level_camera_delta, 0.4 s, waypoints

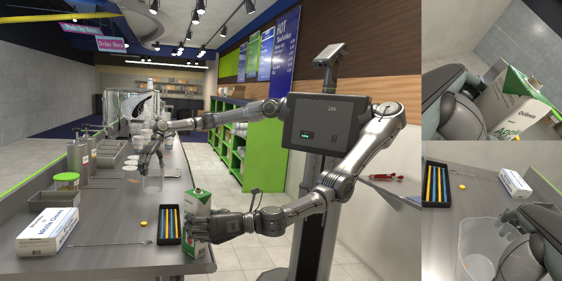R -273 438 1316, 17 98 -11, -45 -2 -89, 114, tips 19 -4 148, 26 133 142, 5 125 150, -14 123 145, -33 122 123. L -17 420 797, -69 24 68, 70 0 71, 61, tips 18 -17 148, 25 -95 149, 5 -96 149, -15 -96 145, -33 -106 130. Camera 559, 1 19 98, 100 -6 0

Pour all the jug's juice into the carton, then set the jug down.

R500505500500499500487t499518501i500476507m500480501r500500500l500500500 L500500500500500500485t503463492i500520497m500512498r500505499l500499500
